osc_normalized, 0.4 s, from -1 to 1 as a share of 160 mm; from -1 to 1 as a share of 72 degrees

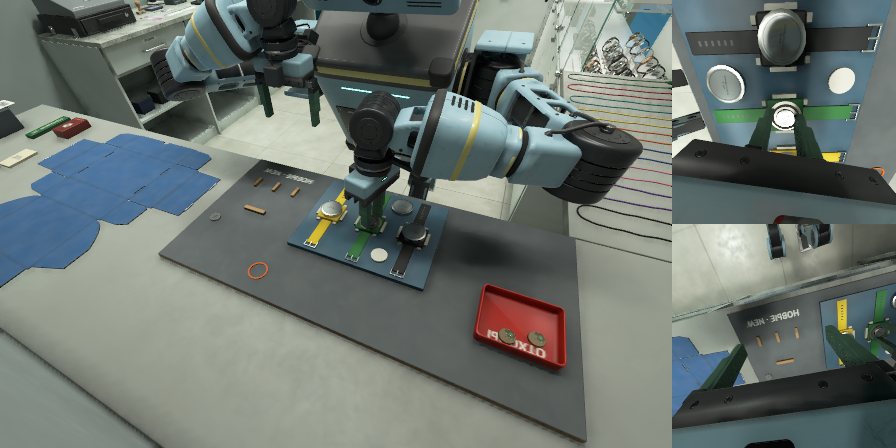R 342 -129 180, 0 0 -100, 0 100 0, 110. L 441 103 49, 0 0 -100, 97 -25 0, 29. Base. Camera 869 262 493, -61 -35 -71, -45 89 -5

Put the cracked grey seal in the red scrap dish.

[0.000, 0.000, 0.000, 0.000, 0.000, 0.000, -1.00, 0.011, -0.005, 0.091, 0.000, 0.000, 0.000, 0.47, 0.000, 0.000, 0.000]
